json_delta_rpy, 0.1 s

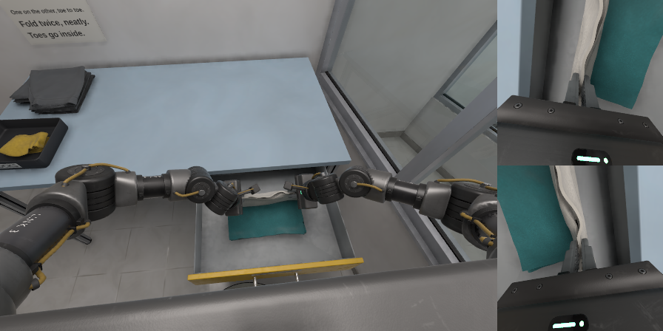R 485 -204 778, 40 27 -87, 91 -1 41, 8. L 487 -18 777, 39 -28 -88, -91 1 -41, 7. Base. Head -6 56. Camera 121 -8 1532, 55 -6 -83, -10 -99 0

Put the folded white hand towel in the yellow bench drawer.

{"right": {"position": {"x": -7.1, "y": 0.7, "z": -4.8}, "rotation": {"roll": -0.1, "pitch": -0.5, "yaw": 0.1}, "grip": 0.05}, "left": {"position": {"x": -7.8, "y": 0.2, "z": -5.8}, "rotation": {"roll": -0.1, "pitch": -0.6, "yaw": 0.1}, "grip": 0.04}}
